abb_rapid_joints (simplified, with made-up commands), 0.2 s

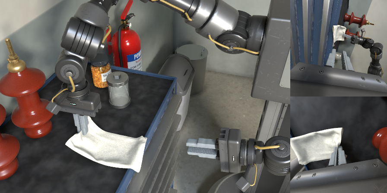R joints -22 125 -1 98 -55 27 -70, 429 -606 52, 7 0 -100, 8 -100 1, 3. L joints 72 -2 -94 99 -5 -16 -16, 400 -297 61, 3 -99 -17, 1 -17 99, 20. Torso joints 706. Camera 934 -201 656, -72 -30 -62, -35 93 -4
T_ROB_R: MoveAbsJ [-22.0,124.8,-1.1,97.6,-54.7,26.6,-70.3], v10, fine, tool0;
T_ROB_R: g_MoveTo 2.7;
T_ROB_L: MoveAbsJ [72.2,-2.0,-93.7,98.9,-5.2,-15.5,-16.2], v10, fine, tool0;
T_ROB_L: g_MoveTo 20.0;
Set_torso [706.0];

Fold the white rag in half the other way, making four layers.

T_ROB_R: MoveAbsJ [-18.7,127.3,-1.6,96.8,-56.9,30.3,-71.1], v150, fine, tool0;
T_ROB_R: g_MoveTo 0.0;
T_ROB_L: MoveAbsJ [72.2,-1.8,-93.7,99.2,-5.2,-15.7,-16.3], v10, fine, tool0;
